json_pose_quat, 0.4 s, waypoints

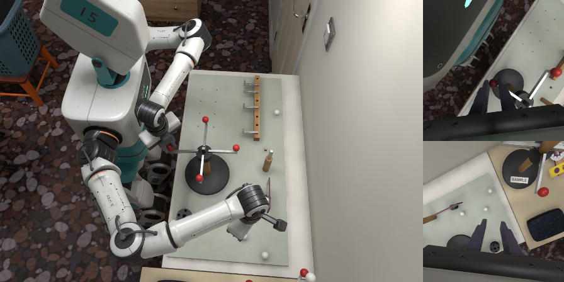R 491 -387 250, 0 0 -100, -57 -82 0, 36. L 224 -106 230, 6 14 -99, 73 66 14, 23. Base. Camera 414 -648 1235, -4 50 -87, 100 6 0
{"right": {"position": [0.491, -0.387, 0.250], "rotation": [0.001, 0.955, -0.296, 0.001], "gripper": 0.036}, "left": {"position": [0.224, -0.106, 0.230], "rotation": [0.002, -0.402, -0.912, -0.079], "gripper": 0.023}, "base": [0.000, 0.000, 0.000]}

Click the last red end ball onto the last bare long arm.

{"right": {"position": [0.493, -0.388, 0.248], "rotation": [0.001, 0.955, -0.296, 0.000]}, "left": {"position": [0.238, -0.105, 0.244], "rotation": [0.076, -0.407, -0.909, -0.047], "gripper": 0.000}}
